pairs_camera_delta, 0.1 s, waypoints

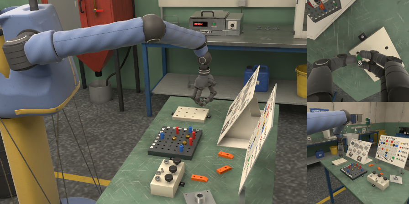R 283 10 2064, 6 91 41, -85 26 -45, 3, tips 0 -14 158, 15 12 160, -15 11 160. Base. Camera 945, -6 -91 -42

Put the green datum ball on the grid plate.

position x=-32 y=-11 z=-51 rotation rx=-0.3 ry=-0.8 rz=+0.6 grip=-2 thumb thumb_x=+0 thumb_y=+2 thumb_z=-1 index index_x=+0 index_y=-3 index_z=-1 middle middle_x=+0 middle_y=+0 middle_z=+0 | base forward=+0 left=+1 turn_left=+0.0
